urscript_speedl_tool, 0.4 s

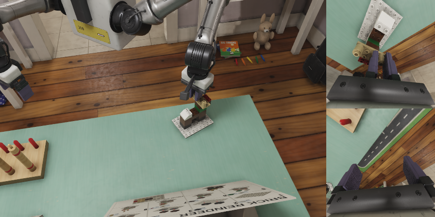R -521 610 589, 0 100 0, -85 0 52, 94. L 83 679 604, -1 100 1, -78 -1 62, 14. Base. Camera 805, -4 78 62, 100 5 0

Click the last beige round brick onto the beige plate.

speedl(in_tool([0.000, 0.000, 0.000, 0.00, 0.00, 0.00]), a=5) # right
rq_move(0) # right
speedl(in_tool([0.000, 0.000, -0.008, 0.00, 0.00, 0.00]), a=5) # left
rq_move(254) # left
set_base([0.000, 0.000, 0.000])
